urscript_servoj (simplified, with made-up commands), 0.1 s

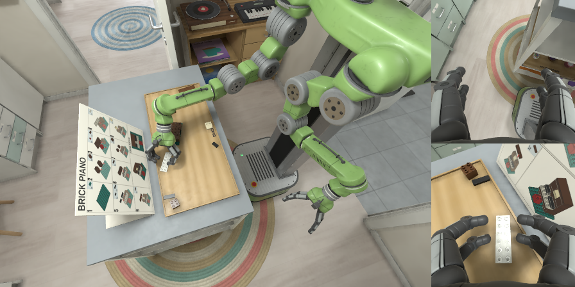R joints -12 20 55 23 57 -86 61, 663 58 46, 29 57 -77, 89 -45 0, 43, tips 18 -30 130, 18 29 130, -18 29 131, -18 -29 130. L joints 100 -62 60 108 75 -123 56, 168 421 -10, 52 16 -84, 27 -96 -2, 126, tips 18 74 147, 18 -74 147, -18 -74 147, -18 74 147. Torso joints 643. Base. Camera 547 442 835, -15 -46 -88, -96 29 1
right: servoj([-0.2110, 0.3409, 0.9544, 0.3932, 0.9883, -1.5012, 1.0614])
right: rq_move(168)
right: set_thumb([0.018, -0.030, 0.130])
right: set_index([0.018, 0.029, 0.130])
right: set_middle([-0.018, 0.029, 0.131])
right: set_ring([-0.018, -0.029, 0.130])
left: servoj([1.7382, -1.0806, 1.0437, 1.8817, 1.3121, -2.1424, 0.9718])
left: rq_move(0)
left: set_thumb([0.018, 0.074, 0.147])
left: set_index([0.018, -0.074, 0.147])
left: set_middle([-0.018, -0.074, 0.147])
left: set_ring([-0.018, 0.074, 0.147])
set_torso([0.643])
set_base([0.000, 0.000, 0.0000])

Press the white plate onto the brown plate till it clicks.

right: servoj([-0.2130, 0.3443, 0.9333, 0.3893, 0.9816, -1.4777, 1.0545])
right: rq_move(166)
right: set_index([0.018, 0.030, 0.130])
right: set_middle([-0.018, 0.029, 0.130])
right: set_ring([-0.018, -0.030, 0.130])
left: servoj([1.7377, -1.0802, 1.0432, 1.8816, 1.3114, -2.1416, 0.9716])
set_base([0.000, 0.000, 0.0001])
